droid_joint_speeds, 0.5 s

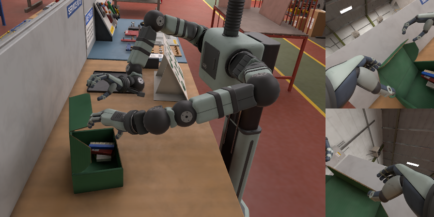R joints 115 -12 20 89 -40 75 -35, 621 107 275, 77 54 -34, 41 -2 91, 44, tips 13 11 104, 18 67 105, 4 68 105, -11 68 102. L joints 122 63 42 79 0 -35 -68, 614 325 259, 26 -48 -84, -77 42 -48, 70, tips 13 2 104, 17 -81 105, 3 -81 105, -10 -81 102. Torso joints 785. Base. Camera 697 1050 747, -29 -82 -49, -95 30 7

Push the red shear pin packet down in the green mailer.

[0.30, -0.09, -0.16, 0.57, -0.20, 0.20, 0.00, 0.13, 0.000, -0.028, 0.000, 0.000, 0.029, 0.000, 0.001, 0.029, 0.000, 0.000, 0.028, 0.001, 0.00, 0.00, 0.00, 0.00, 0.00, 0.00, 0.00, 0.13, 0.000, 0.000, 0.000, 0.000, 0.000, 0.000, 0.000, 0.000, 0.000, 0.000, 0.000, 0.000, 0.000, 0.000, 0.000, 0.000]
